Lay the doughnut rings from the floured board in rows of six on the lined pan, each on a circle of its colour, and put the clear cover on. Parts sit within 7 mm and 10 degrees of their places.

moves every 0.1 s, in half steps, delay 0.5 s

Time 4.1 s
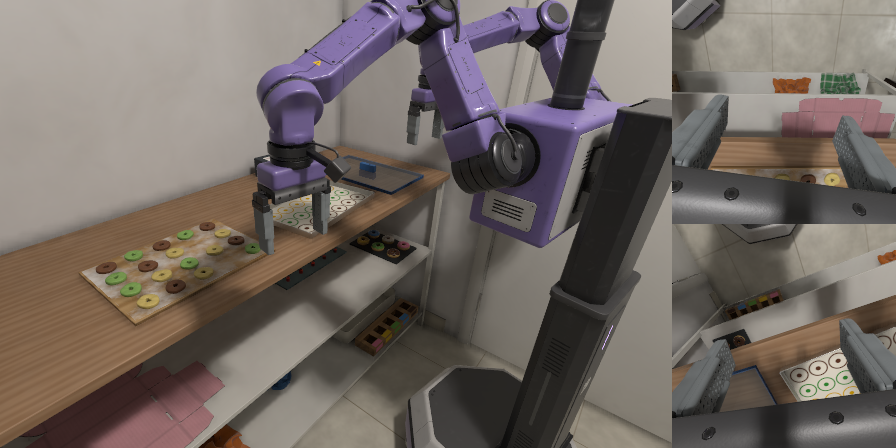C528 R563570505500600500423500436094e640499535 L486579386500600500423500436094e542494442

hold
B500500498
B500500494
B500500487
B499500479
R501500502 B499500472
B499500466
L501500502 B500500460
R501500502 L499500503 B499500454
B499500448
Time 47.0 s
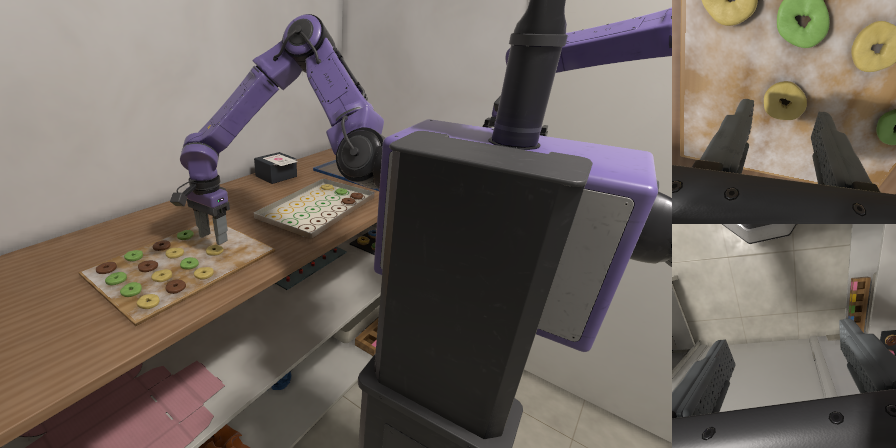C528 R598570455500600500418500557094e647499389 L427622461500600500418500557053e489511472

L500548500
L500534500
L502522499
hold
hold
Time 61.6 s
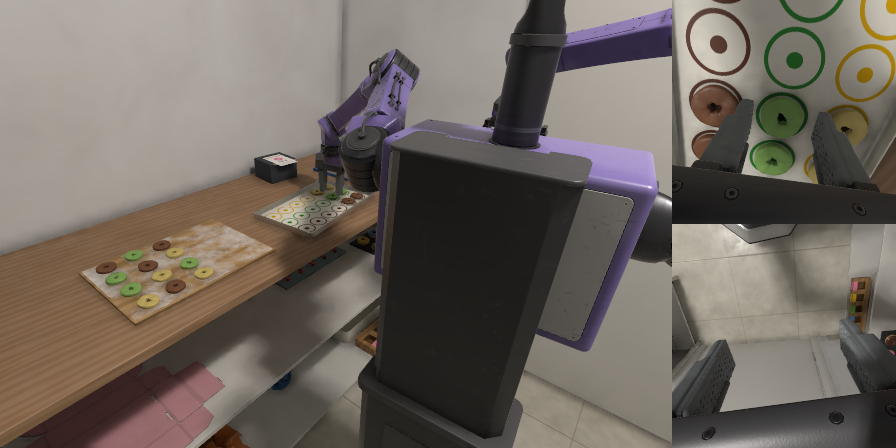C528 R598570455500600500418500557094e647499389 L500626548500600500416500555053e537526487

L418496367498482501500e463462481
L418498367498482501500e457468482
L418500367497482499500e452472484
L417502367500482500500e444476488
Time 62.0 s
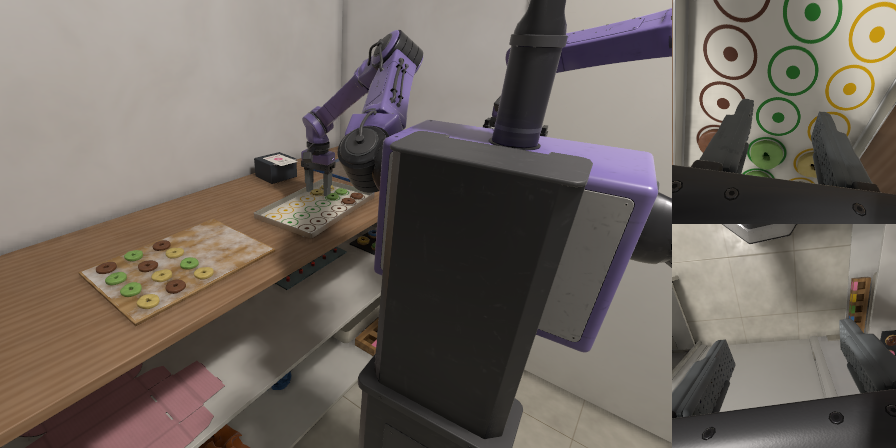C528 R598570455500600500418500557094e647500389 L489620532500600501412500547053e536516482

L417502367500482500500e438480489
L417502367500482500500e435484491
L418502367498482501500
L418502367498482501500
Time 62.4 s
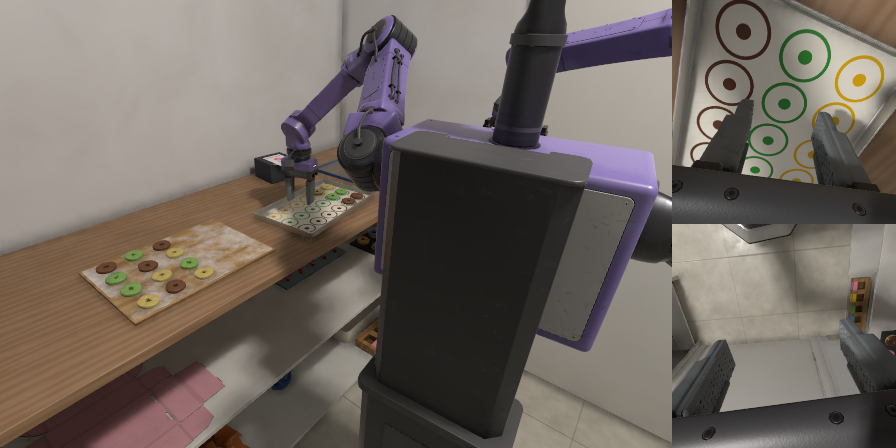C528 R598570455500600500418500557094e647499389 L476619512500600501408500539053e531510478

L418504367498480501500
L417506367498480501500e411504489
L417506367498482501500e409510488
L415506368498482501500e406516487
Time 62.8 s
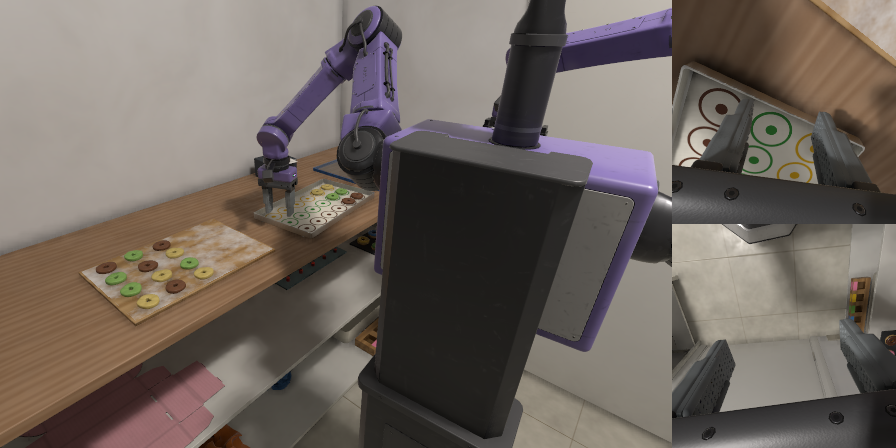C528 R598570455500600500418500557094e647499389 L463620492500600501405500530053e522506476

L415506368498482501500e403520482
L418506369498482501500e403528482
L425508379498482501500e413540493
L433506395498482501500e426544500
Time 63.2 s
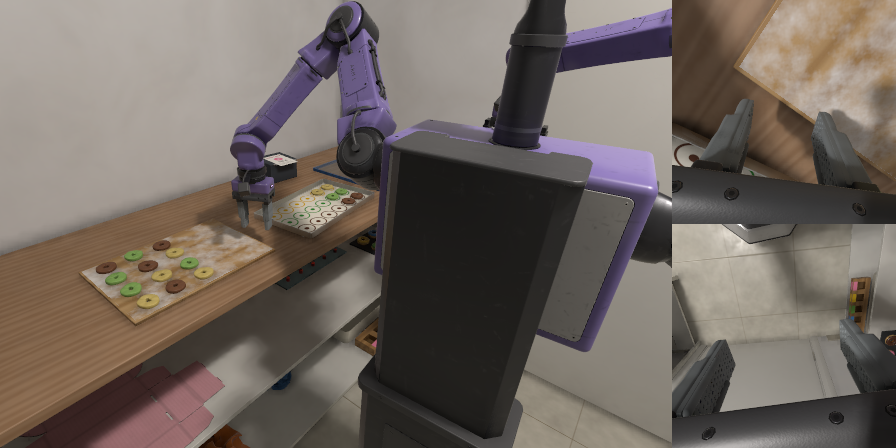C528 R598570455500600500418500557094e647499389 L451620472500600501402500520053e509505474

L448504421498486501500e444542504
L465502444499490503500e462534504
L479502468e480522506
L489500483
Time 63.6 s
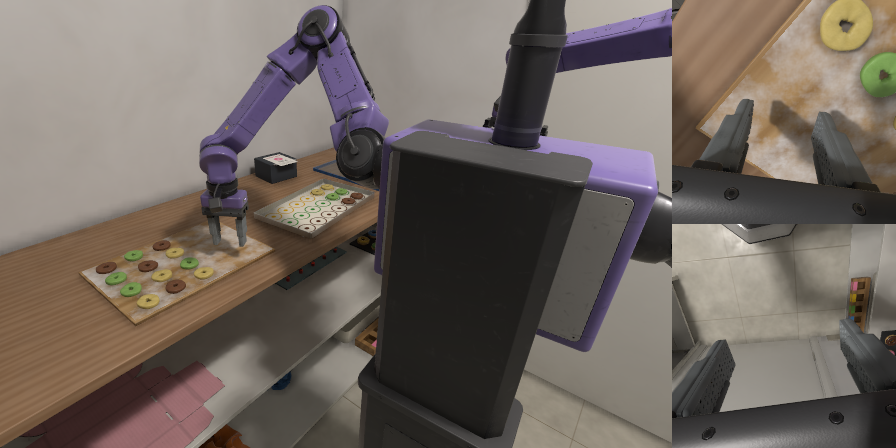C528 R598570455500600500418500557094e647500389 L438621452501600500401501510053e494507472

L496500493500498500500
hold
hold
L500500500
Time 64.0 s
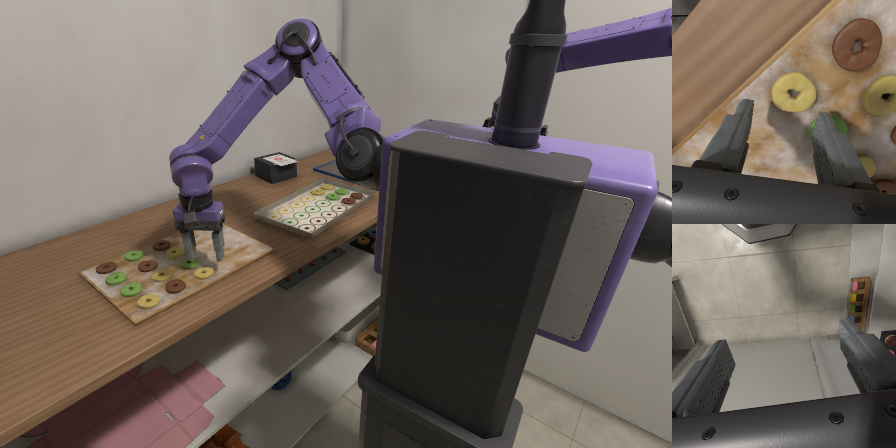C528 R598570455500600500418500557094e647499389 L429622438501600500400501502053e484513472

L500502500
L500520500
L499540503
L499550503e476526501
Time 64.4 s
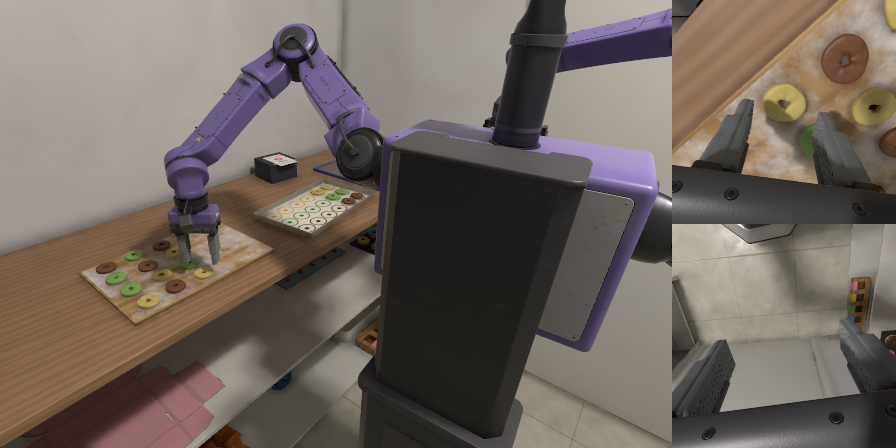C528 R598570455500600500418500557094e647499389 L428622436500600500400500501053e483515472

L499546503e479528506
L500534500e488526511
L500520500e495518512
Le497514508
L500504500
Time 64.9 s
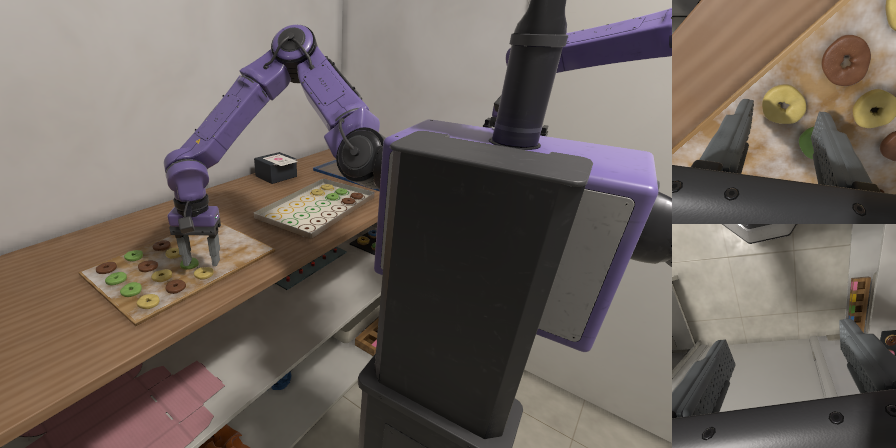C528 R598570455500600500418500557094e647499389 L428624436500600500400500501053e482516472

hold
L500502500500500500484
hold
hold
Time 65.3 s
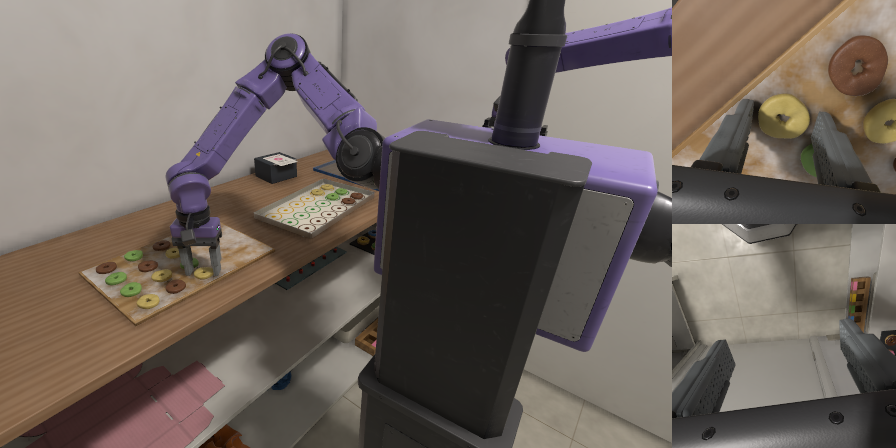C528 R598570455500600500418500557094e647499389 L428631436500600500400500501053e479520473

hold
L502496499
L504482503
L505464511
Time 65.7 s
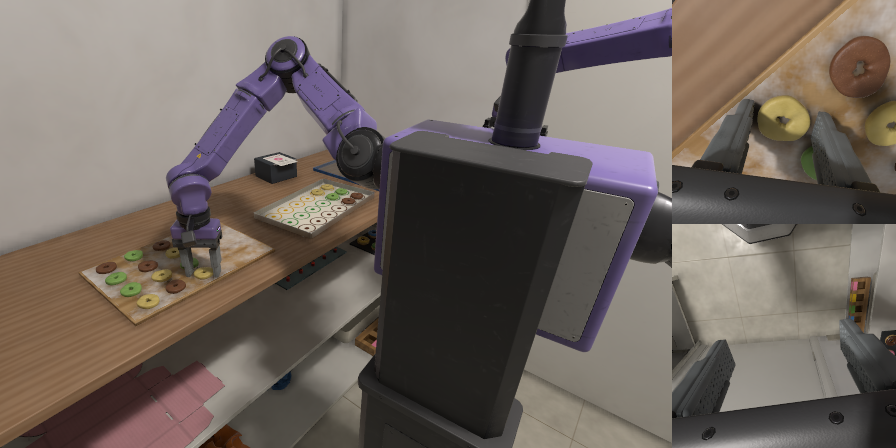C528 R598570455500600500418500557094e647500389 L428631436500600500400500501043e479521473

L515448533500506500500
L527442558500512500500
L544450590500516500500
L554464614500520500500e599464526
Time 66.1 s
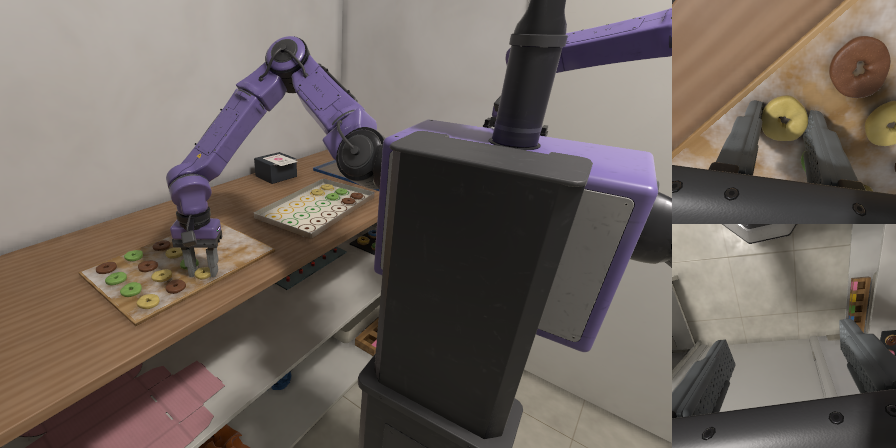C528 R598570455500600500418500557094e647500389 L428631436500600500400500501039e479521474

L562478630500520500500e602472524
L565486635500520500500e599482523
L566492637500520500500e594486517
L566494639500520500500e589492515
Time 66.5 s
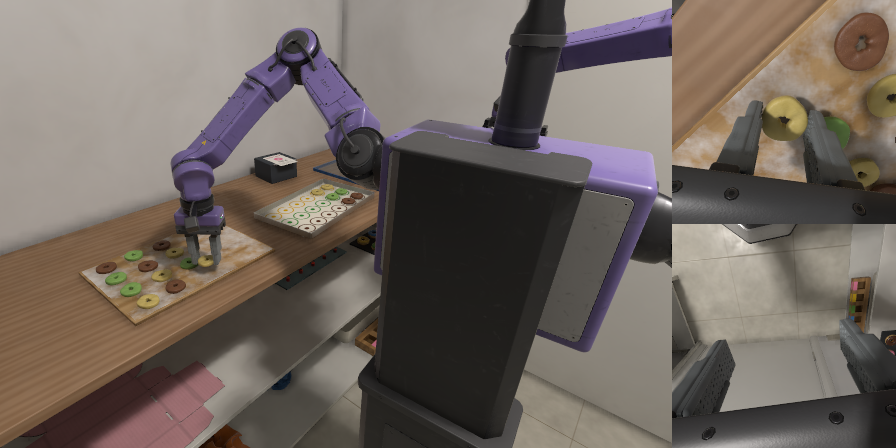C528 R598570455500600500418500557094e647499389 L430624441500600500400500504038e484517475

L566498639502520499500e581498513
L567498641502520499500
L566500639501520497500
L565500640502520499500
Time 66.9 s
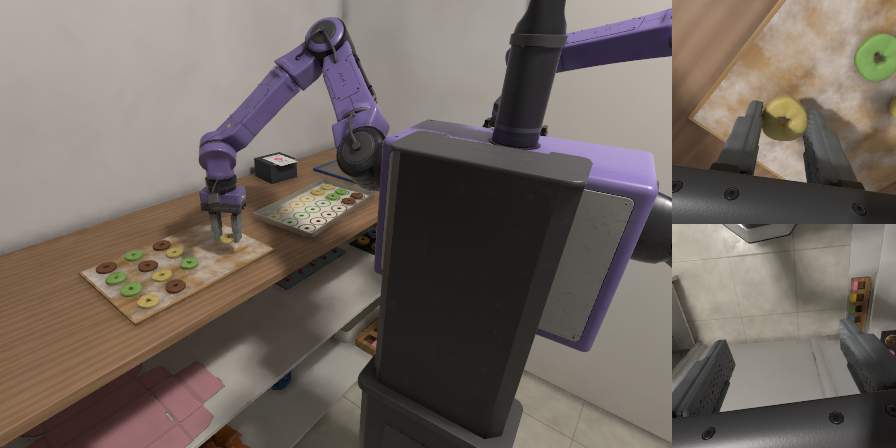C528 R598570455500600500418500557094e647499389 L439620460500600500401500514038e500512478

L565502640502520499500e554516513
L565502640500520500500e551522517
L566504639500520500500e546528519
L567506641500520500500e536530518
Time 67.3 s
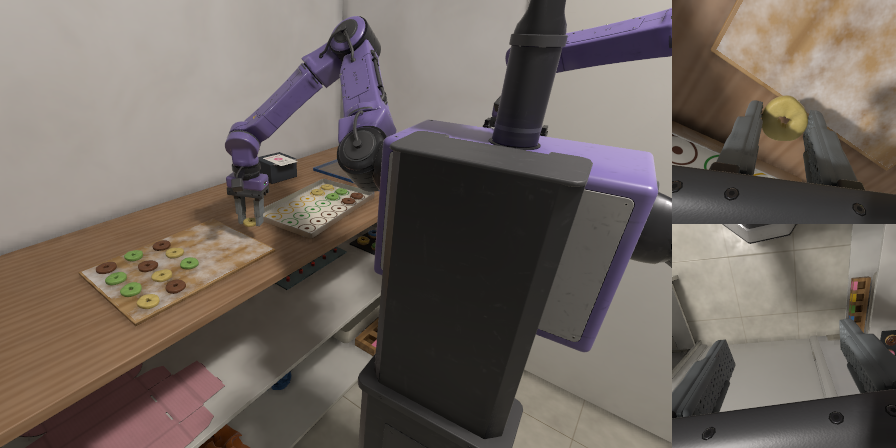C528 R598570455500600500418500557094e647499389 L449620481499600500403499524038e513511481

L566506639502520499500e530534519
L566506639502520499500e522538520
L566506639502518499500e516542523
L566508637502518499500e508546525
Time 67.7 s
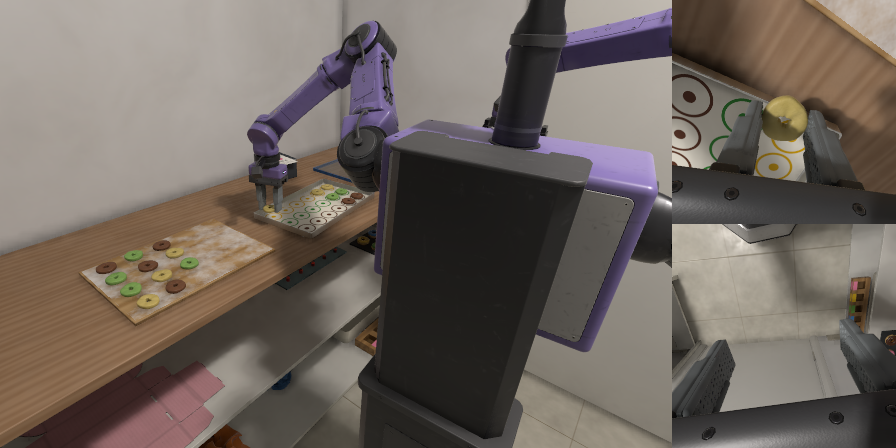C528 R598569455500600500418500557094e647499389 L459620503499600500406500535038e522513482

L560508627502520499500e504546525
L552508610502520499500
L538506584502516499500
L528502560502512499500
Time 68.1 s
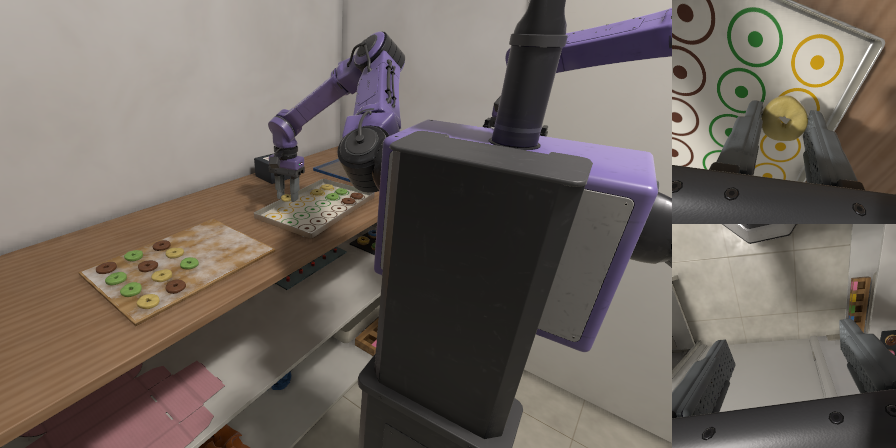C528 R598570455500600500418500557094e647500389 L469621524500600500410500544038e527518485

hold
L508500516
L503500505
hold
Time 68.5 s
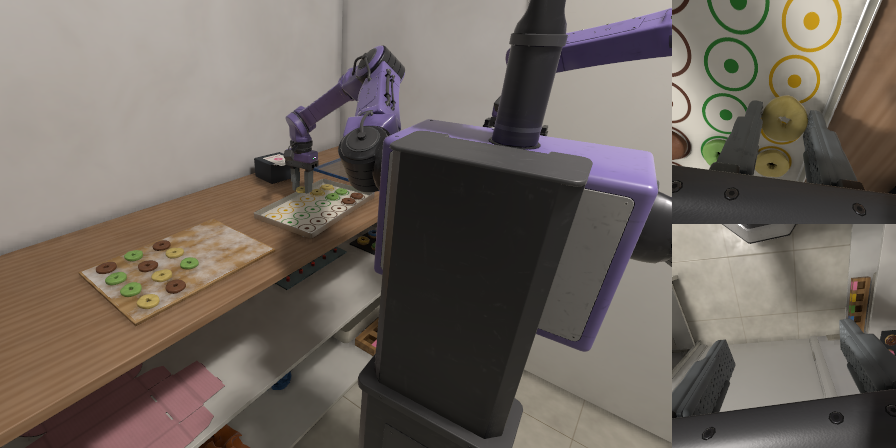C528 R598570455500600500418500557094e647499389 L478622543500600500415500553038e529525489

hold
hold
L499522498
L499542498
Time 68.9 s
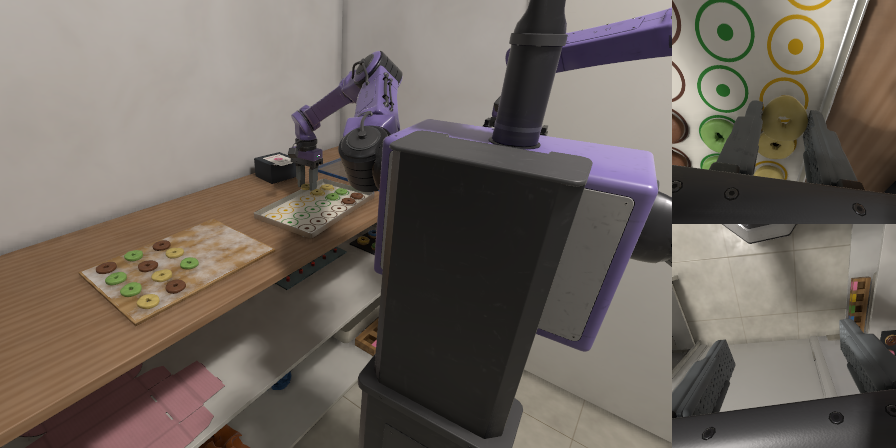C528 R598570455500600500418500557094e647499389 L481622549500600500417500556038e528528491

L499554498
L498550501
L500536500
L500522500500500500515
hold
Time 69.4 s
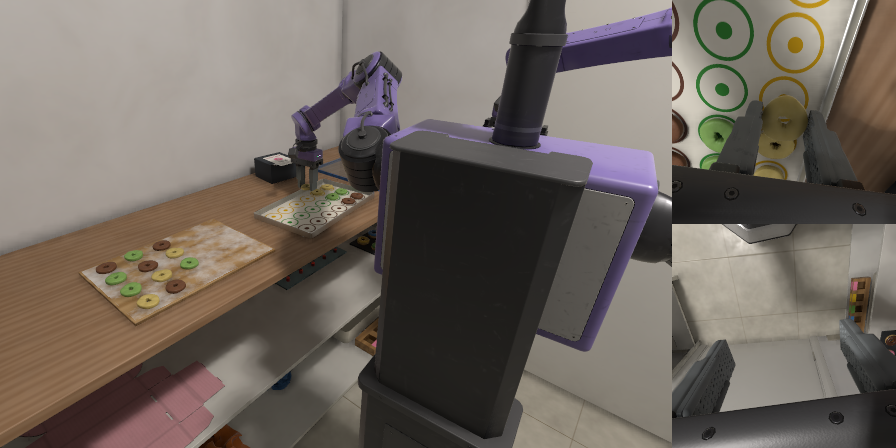C528 R598570455500600500418500557094e647499389 L481624549500600500417500556038e527529491

hold
hold
L500498500
L498482496e510496497
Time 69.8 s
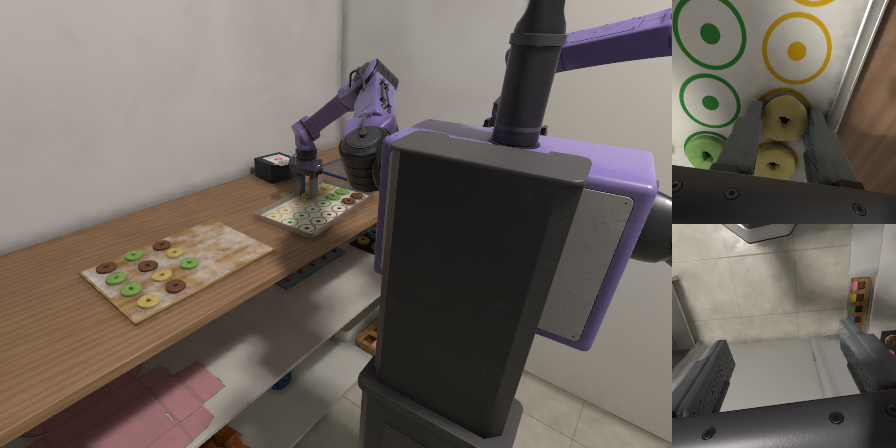C528 R598570455500600500418500557094e647499389 L481631549500600500417500556038e526533492

L495464489e511480490
L483446471
L469438448
L450446420
L437460398e493440472
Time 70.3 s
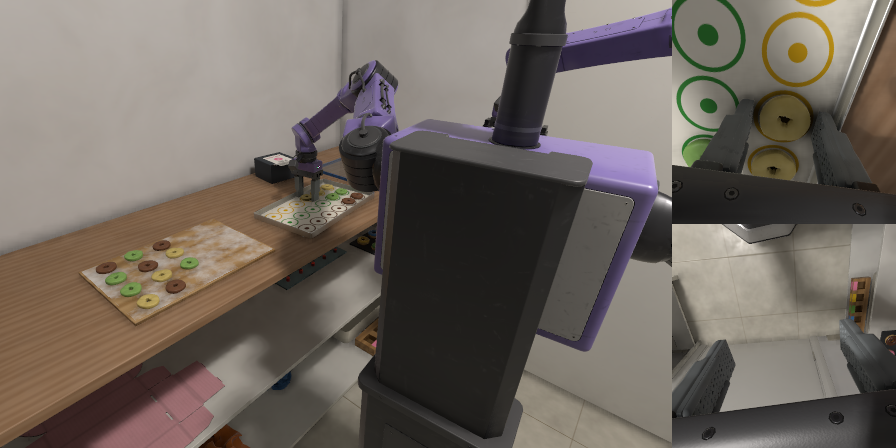C528 R598570455500600500418500557094e647499389 L481632549500600500418500557053e526533493

L427474383e487448475
L422484374e480456479
L421490372
L422494369
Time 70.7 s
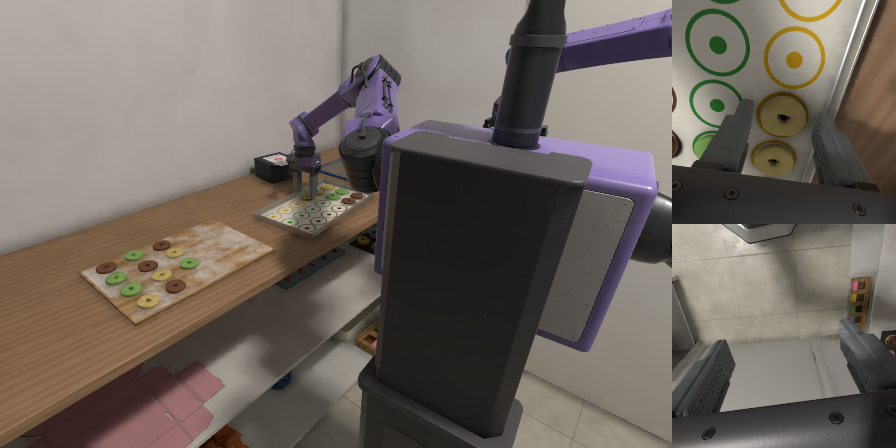C528 R598570455500600500418500557094e647500389 L479626546500600500418500557053e527529491

L422498369e457470482
L422500369e453476483
L421502372e450482485
L421500372e444484486
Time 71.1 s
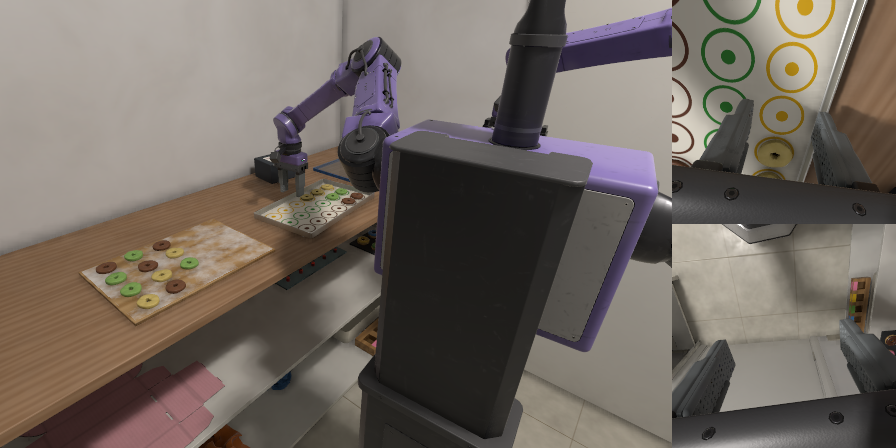C528 R598570455500600500418500557094e647499389 L469620530500600501418500557053e525520487

L421502372e438488484
L423502371e434492484
L422504369e428496483
L422504369e424502483
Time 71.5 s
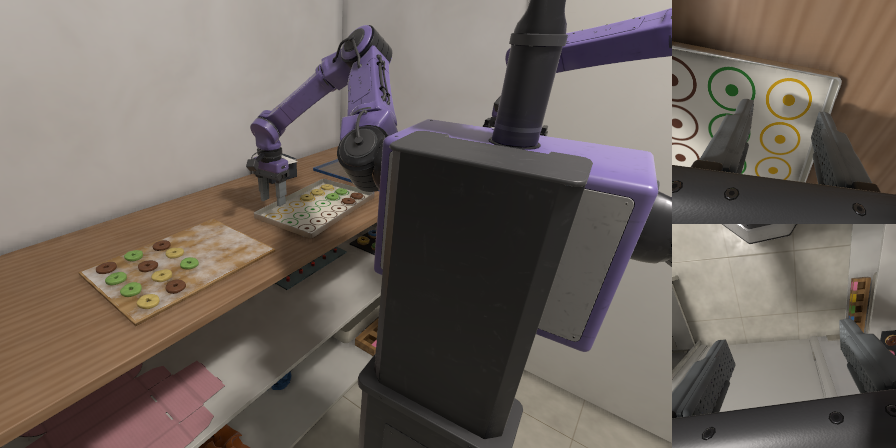C528 R598570455500600500418500557094e647499389 L456620510501600501418500557053e519515484

L421506372
L421506372
L421508372
L422508374e416522476
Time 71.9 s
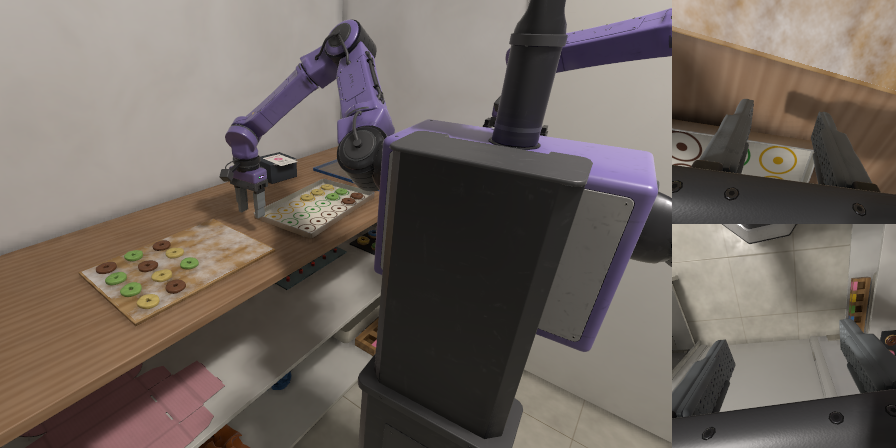C528 R598570455500600500418500557094e647500389 L444620491501600500418500557053e509513481

L428508382e423526476
L438506397e433528478
L453504421e448524482
L467504445
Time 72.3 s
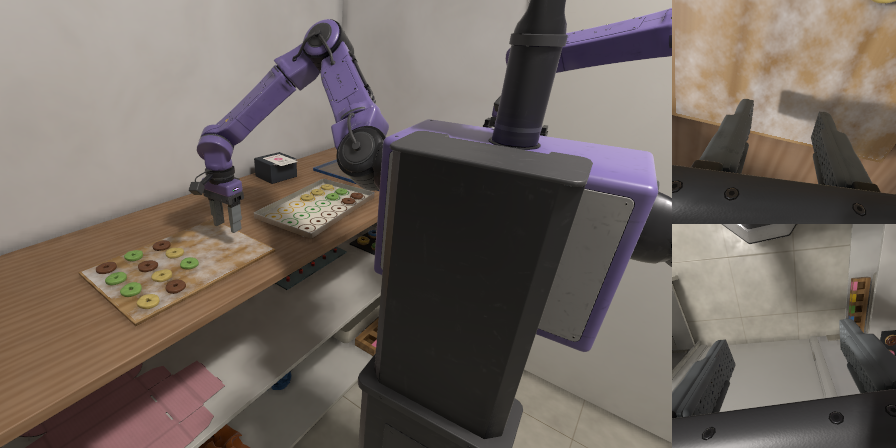C528 R598570455500600500418500557094e647499389 L432620471501600501418500557053e497513478

L481502467
hold
hold
hold
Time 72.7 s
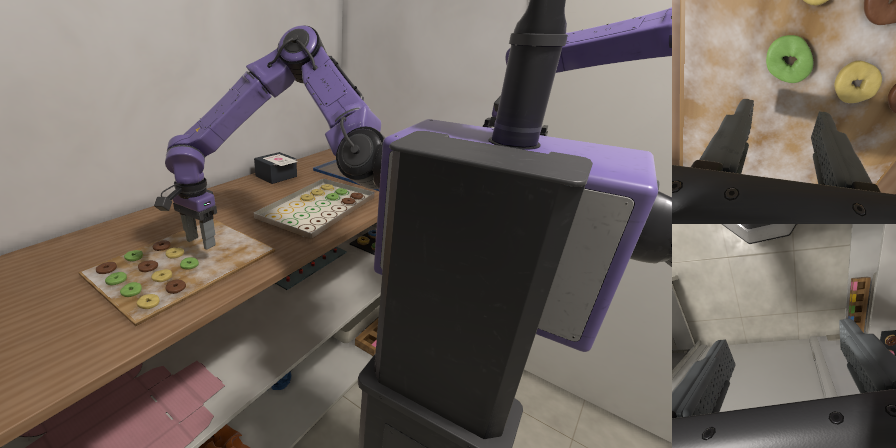C528 R598570455500600500418500557094e647499389 L421622453501600500418501557053e484516474

hold
L500520500
L500540500
L500552500
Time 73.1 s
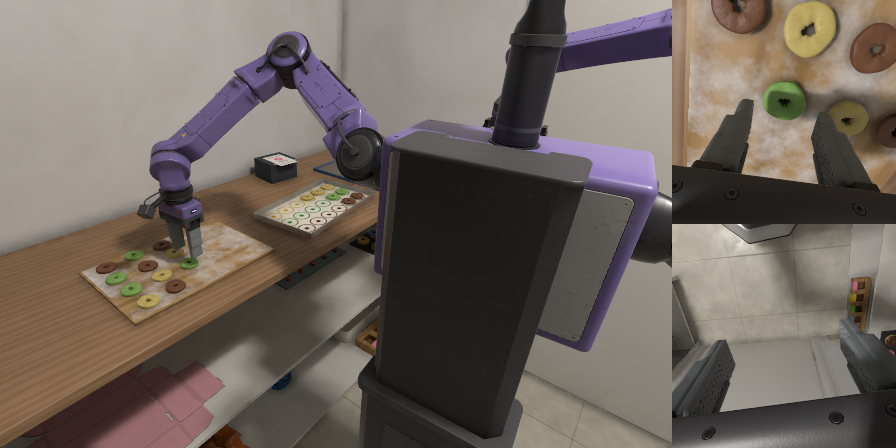C528 R598570455500600500418500557094e647499389 L416622446501600500418500557053e479519472

L500546500
L501534502
L501520502501500502500
hold
L502504499
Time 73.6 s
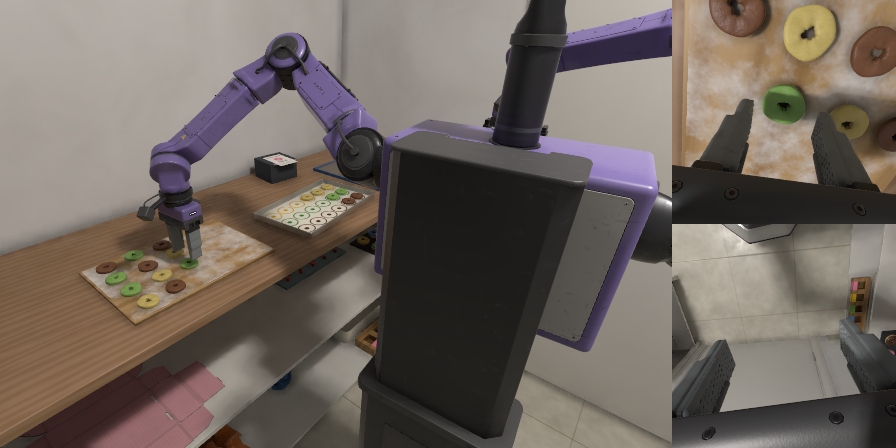C528 R598570455500600500418500557094e647499389 L416624446500600500418500557053e478520472

hold
L500500500500500500483
L500500500
hold
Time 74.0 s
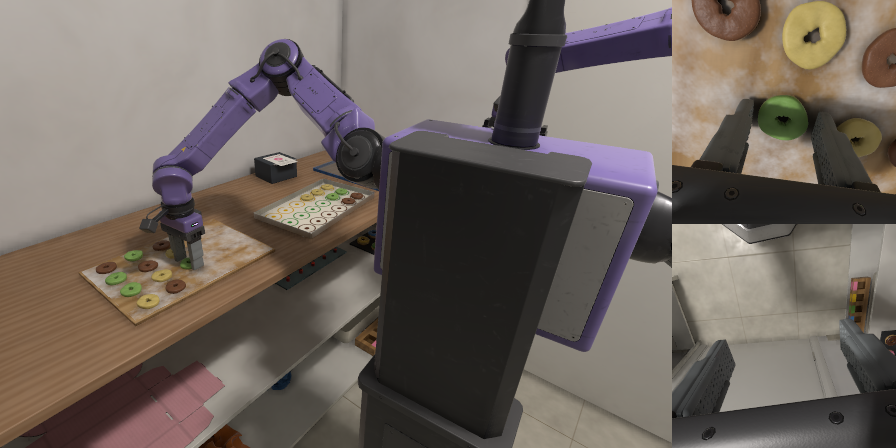C528 R598570455500600500418500557094e647499389 L416630446500600500418500557053e476522472

hold
L500498500
L504482503
L506466508
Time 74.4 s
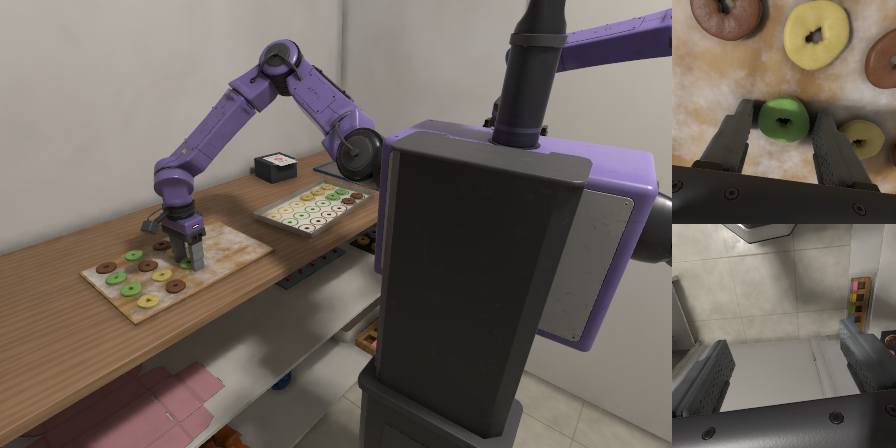C528 R598570455500600500418500557094e647499389 L416631446500600500417500556043e476522472

L523448527
L540442547
L562450574e584456524
L579464594
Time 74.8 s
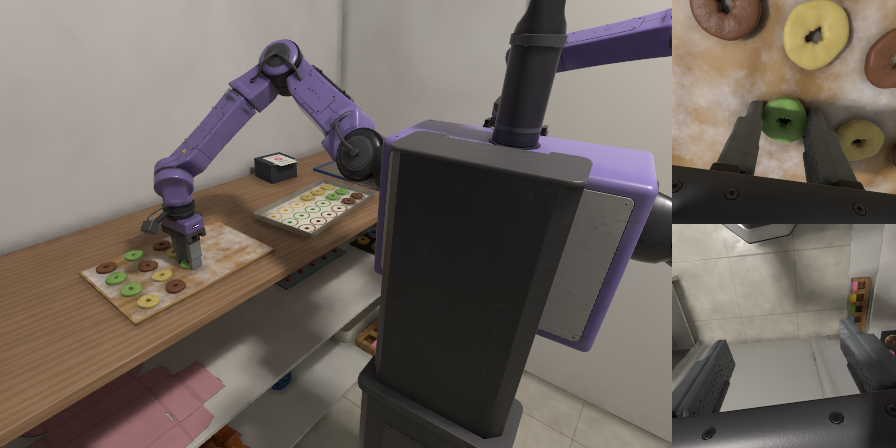C528 R598570455500600500418500557094e647499389 L416631446500600500418500557038e476522472

L589478609
L594486614
L597492615e599478523
L597494615e598486520
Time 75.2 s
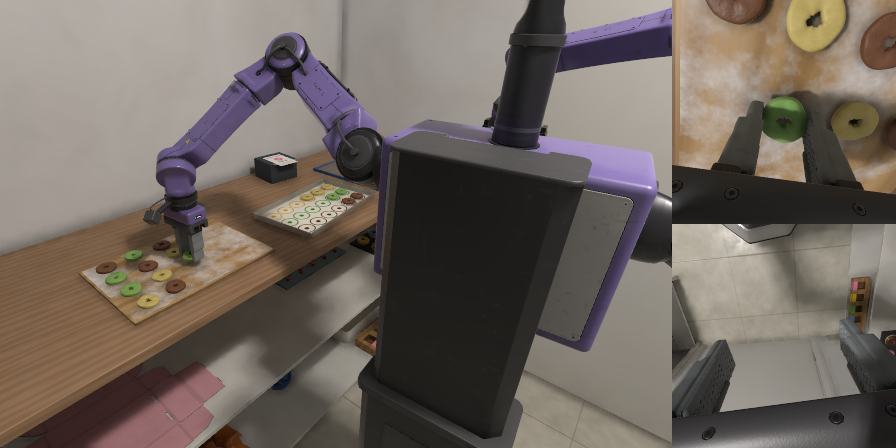C528 R598570455500600500418500557094e647499389 L419625449500600500417500556037e481518473

L598498616e597492518
L598500616e592496514
L598500616e586500510
L598500616e582504507
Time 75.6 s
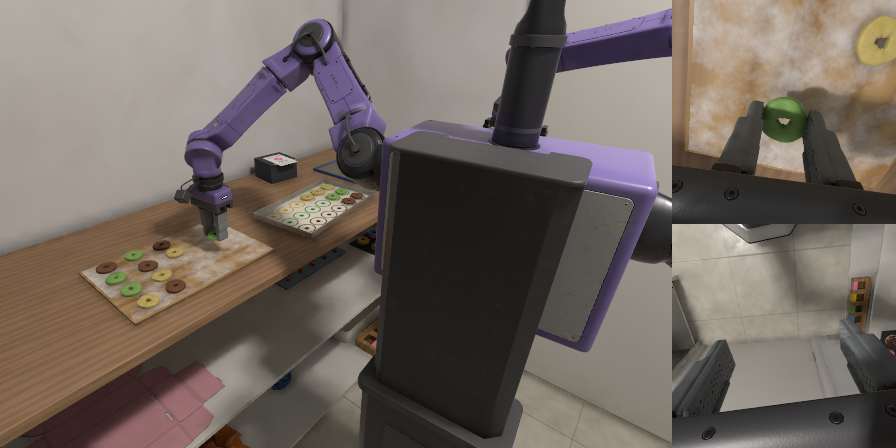C528 R598570455500600500418500557094e647500389 L431620464499600500417499556037e495512477

L598502616e577508506
L596502617e572512506
L596504617e568516506
L596504617e562520507
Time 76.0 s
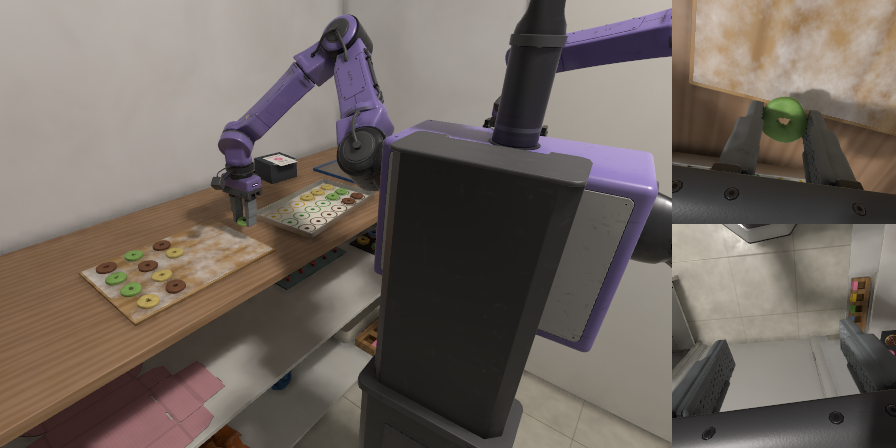C528 R598570455500600500418500557094e647500389 L446620481499600500417499556037e510510480

L597506615e558524508
L597506615e552526509
L597508615e546530510
L597508615e540536513
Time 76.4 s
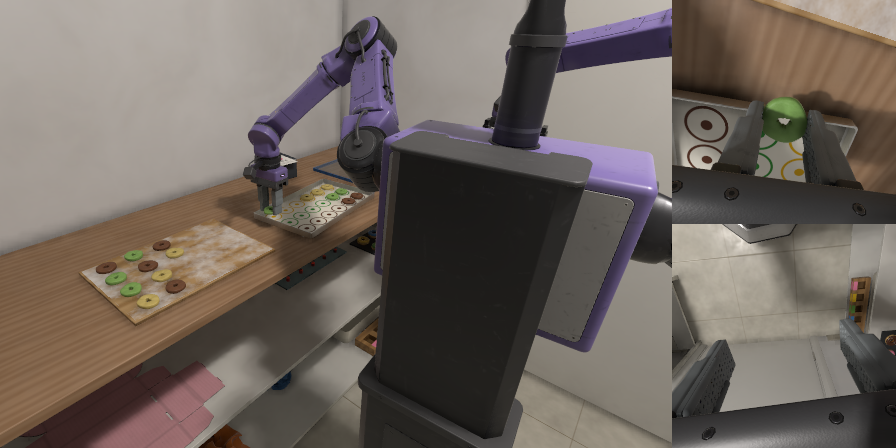C528 R598570455500600500418500557094e647500389 L460620499499600500417500556037e523511481

L588508606
L579506592
L559506571
L541502549
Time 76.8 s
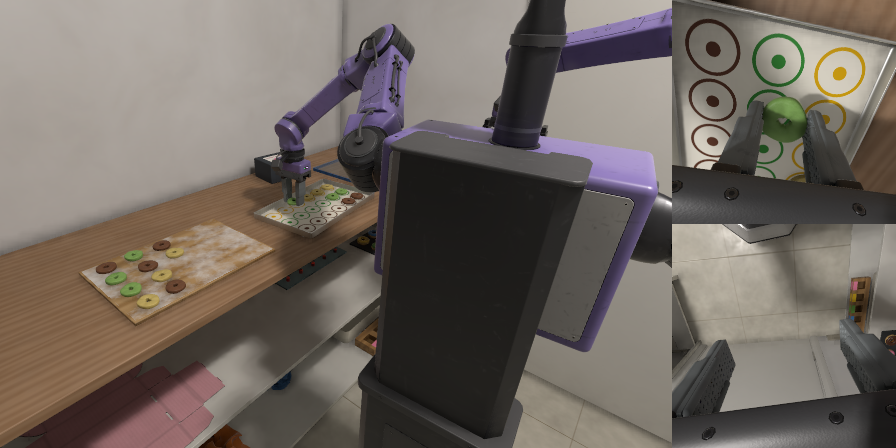C528 R598569455500600500418500557094e647499389 L475621517499600500417500556037e533515482

L523502528
hold
hold
hold
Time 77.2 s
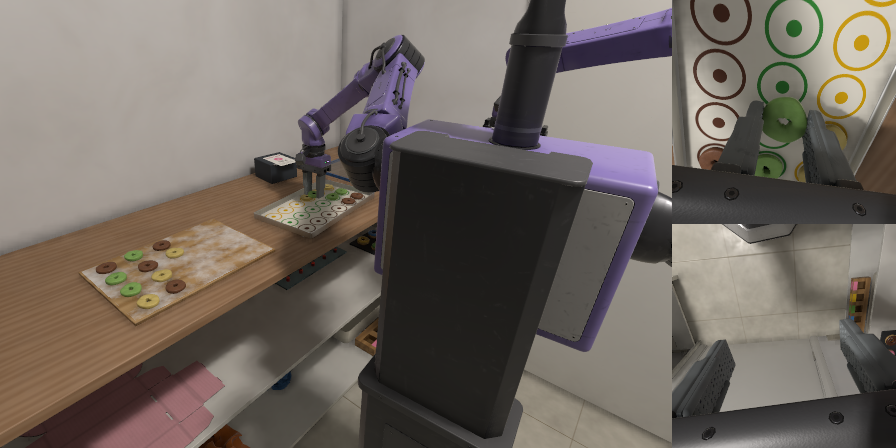C528 R598570455500600500418500557094e647499389 L489622533499600500417500556037e538520484

hold
L500522500
L500542500e498526514
L500554500
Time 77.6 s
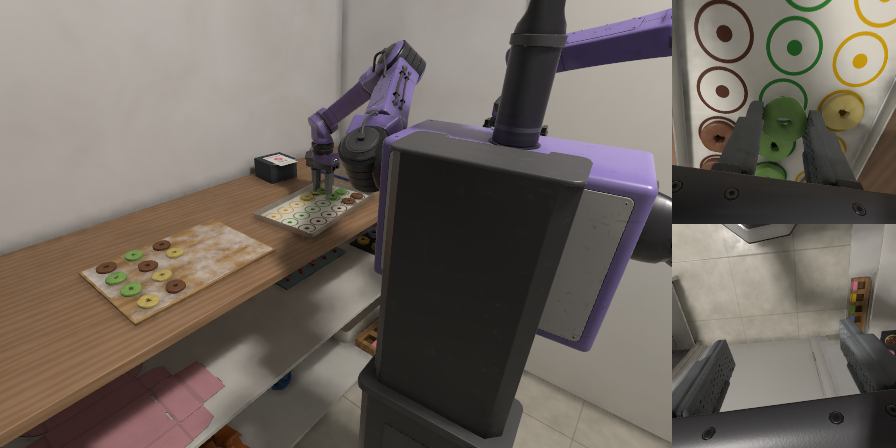C528 R598570455500600500418500557094e647499389 L494622540500600500417500556037e539522485

L500548500
L499534498
L499522498500500500516
hold
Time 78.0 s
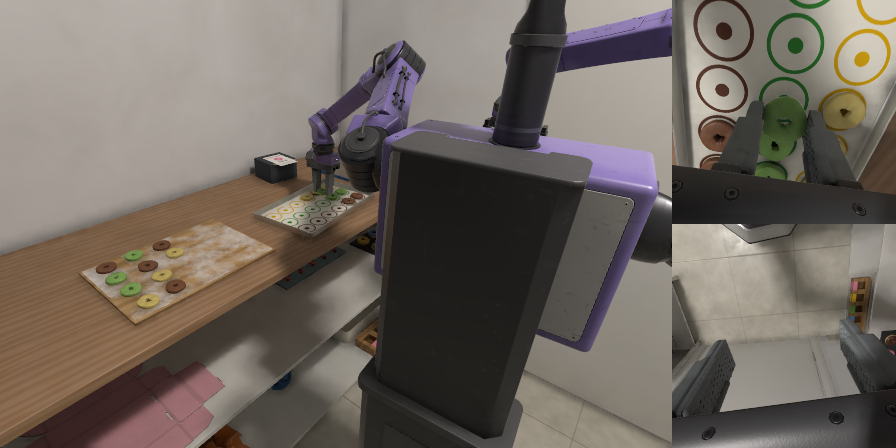C528 R598570455500600500418500557094e647499389 L494624540500600500417500556037e539522485

hold
hold
L500498500
L498482496
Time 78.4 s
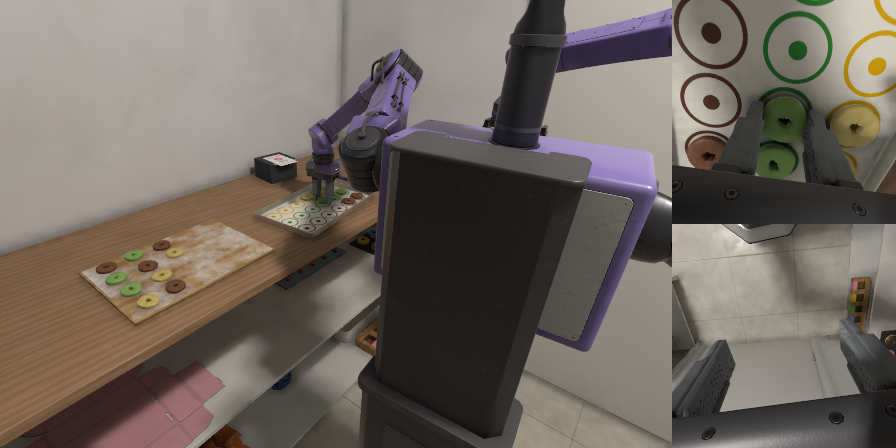C528 R598570455500600500418500557094e647499389 L494631540500600500417500556037e539527487

L492464493
L477446476500494500500
L456440457500486500500e494458480
L431446434500480500500e486458480
L411460418500476500500e472462485
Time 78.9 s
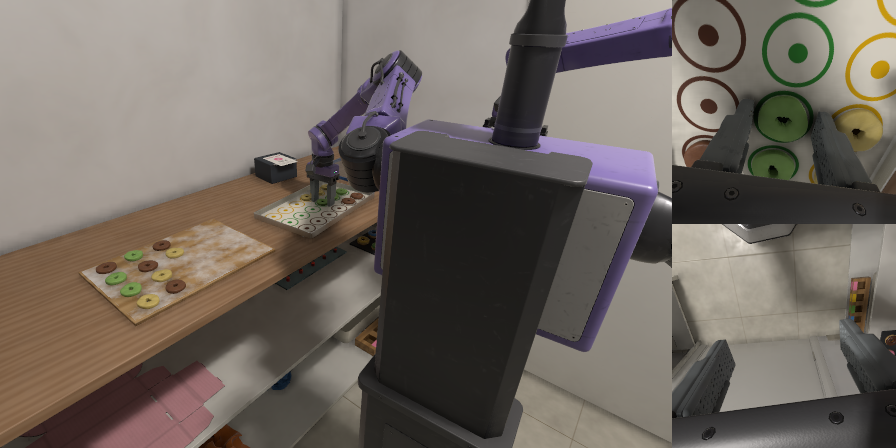C528 R598570455500600500418500557094e647499389 L494632540500600500417500557053e538528488

L397474404500476500500e460468491
L390484399500476500500e450472494
L389490397498476501500e444480500
L388496395498474501500e437486501
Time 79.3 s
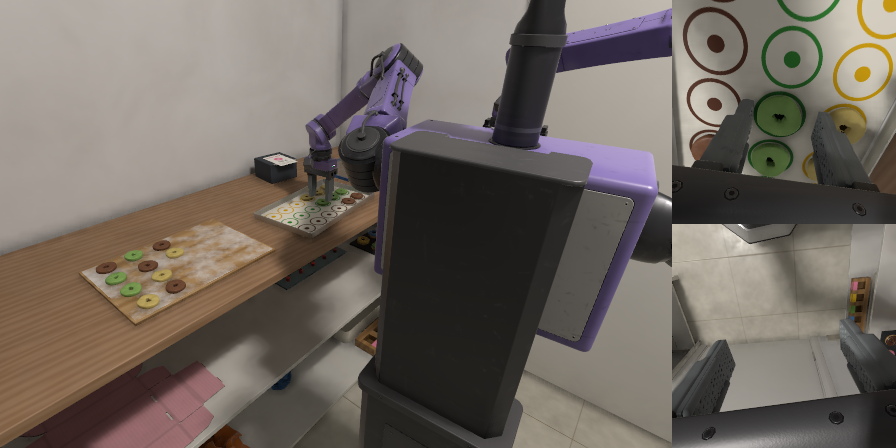C528 R598570455500600500418500557094e647499389 L491626537500600500416500555053e538523486

L388498395498474501500e434490502
L388500395500476500500e427494502
L388500395500476500500e422498502
L388500395500476500500e420502501
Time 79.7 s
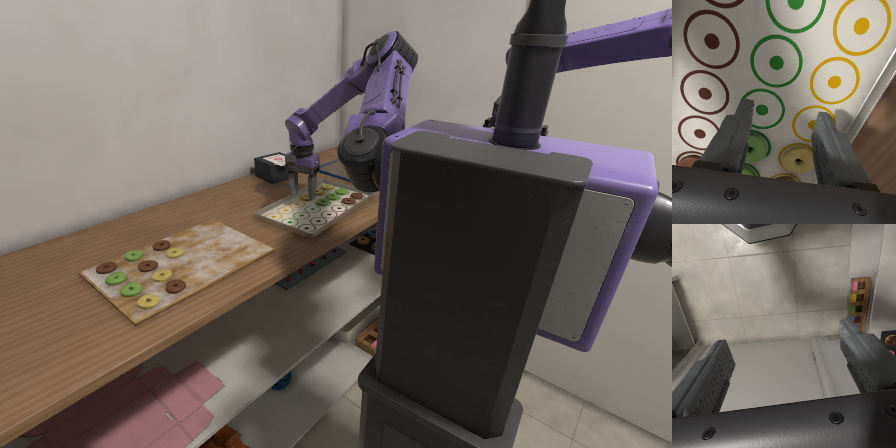C528 R598570455500600500418500557094e647499389 L477620524500600501410500544053e533517484

L389502397498476501500e417508500
L389502397498476501500e413512497
L389504397498476501500e409516493
L388504395500476500500e405520490
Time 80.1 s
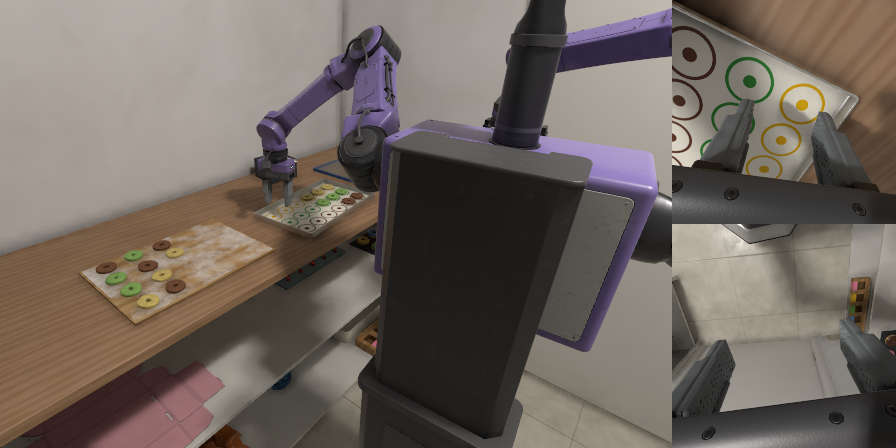C528 R598570455500600500418500557094e647499389 L460620509500600500405500532053e523515484

L390506394500474500500
L388506395501476502500
L391508396499476503500
L391508396499476503500
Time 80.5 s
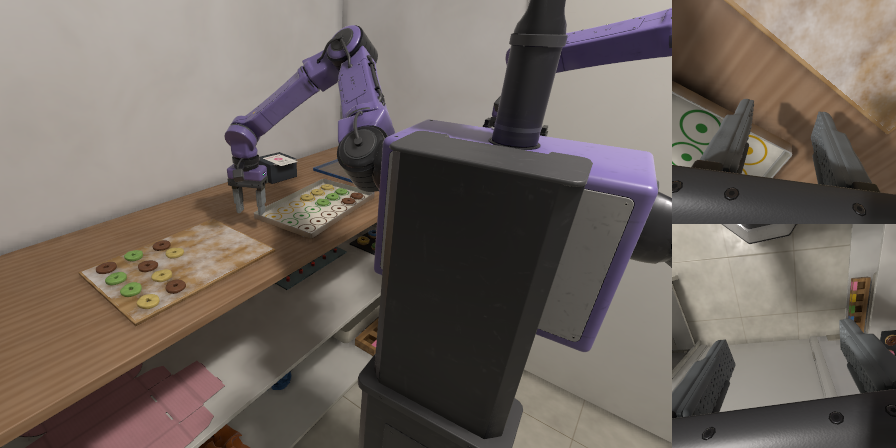C528 R598570455500600500418500557094e647500389 L443620493500600500402500519053e510516484

L400508405498476501500e413544475
L411506418500476500500e423546476
L432504438500480500500e443538480
L452502455498484501500
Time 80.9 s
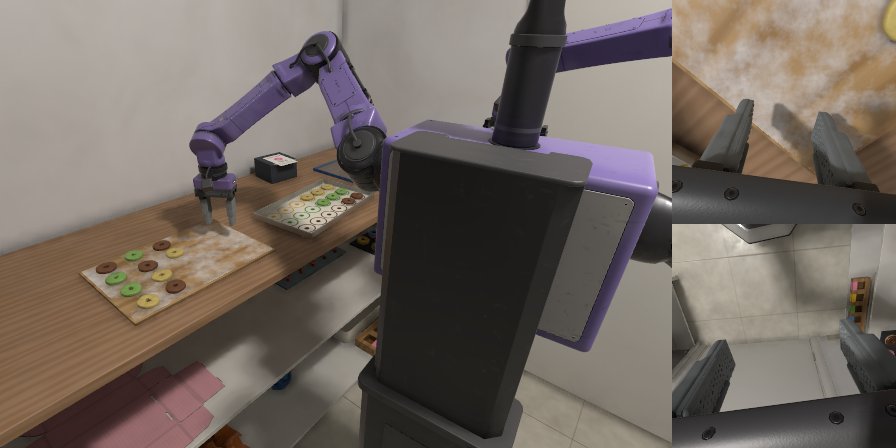C528 R598570455500600500418500557094e647500389 L426620478501600500400501506053e495519482

L473502473
hold
L495500496
L499500498501500502500
